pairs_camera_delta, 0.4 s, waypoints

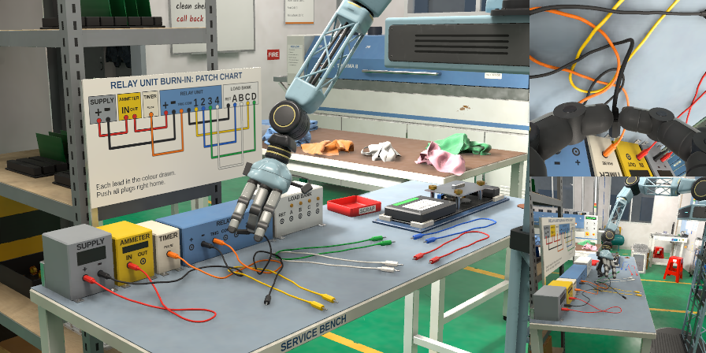R -30 128 1639, -33 94 -9, -10 -13 -99, 4, tips 0 -16 158, 30 95 176, 0 11 160, -30 95 177. Base. Camera 571, -1 -98 -21

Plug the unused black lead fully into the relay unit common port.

position x=-4 y=+15 z=+74 rotation rx=-0.1 ry=+31.5 rz=+6.6 grip=-4 thumb thumb_x=+0 thumb_y=+13 thumb_z=-8 index index_x=+0 index_y=+1 index_z=+0 middle middle_x=+0 middle_y=-19 middle_z=-11 ring ring_x=+0 ring_y=+0 ring_z=+0 | base forward=+0 left=+0 turn_left=+0.0
